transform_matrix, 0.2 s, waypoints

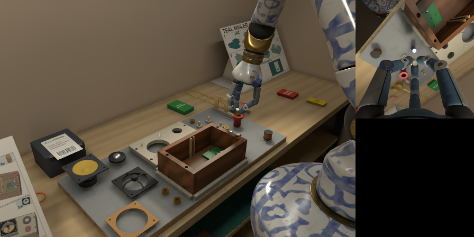R 465 -173 142, 7 20 -98, 94 31 13, 10, tips 0 -13 146, 11 7 147, -11 6 146. Base. Camera -30 545 584, 64 -60 -49, -68 -73 0
matrix: -0.332 0.941 0.071 0.465 0.928 0.312 0.204 -0.173 0.170 0.134 -0.976 0.142; gripper: 0.010; thumb: 0.000 -0.013 0.146; index: 0.011 0.007 0.147; middle: -0.011 0.006 0.146
base: 0.000 0.000 0.000

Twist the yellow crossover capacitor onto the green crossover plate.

matrix: -0.594 0.803 0.045 0.461 0.802 0.585 0.123 -0.157 0.072 0.109 -0.991 0.143; gripper: 0.000; thumb: 0.000 -0.007 0.143; index: 0.004 0.002 0.143; middle: -0.003 0.001 0.142
